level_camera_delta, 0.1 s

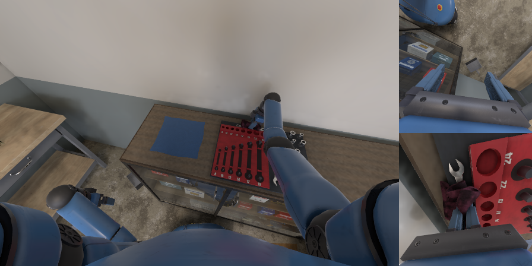R 327 710 595, -19 98 5, -22 1 -98, 11. L -461 739 153, -1 99 12, -100 0 -4, 94. Base. Camera 1743, 0 80 60, 100 0 0

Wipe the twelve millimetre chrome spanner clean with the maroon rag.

R465505506499499501495 L500500501 B500500500
